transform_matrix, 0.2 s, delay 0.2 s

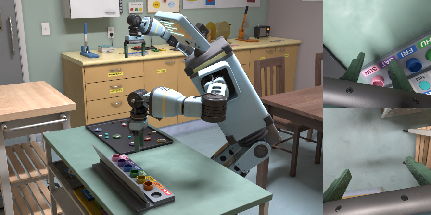R 524 -342 335, 1 0 -100, 76 65 1, 110. L 404 491 85, 0 1 -100, 18 98 1, 50. Base. Camera 223 1935 702, 6 -95 -29, -100 -6 0
right matrix: -0.645 0.764 0.006 0.524 0.764 0.645 0.002 -0.342 -0.002 0.006 -1.000 0.335; gripper: 0.110
left matrix: -0.984 0.176 0.005 0.404 0.176 0.984 0.010 0.491 -0.003 0.011 -1.000 0.085; gripper: 0.050
base: 0.000 0.000 0.000

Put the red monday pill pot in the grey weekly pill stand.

left matrix: -0.984 0.177 0.002 0.418 0.177 0.984 0.005 0.387 -0.001 0.005 -1.000 0.084
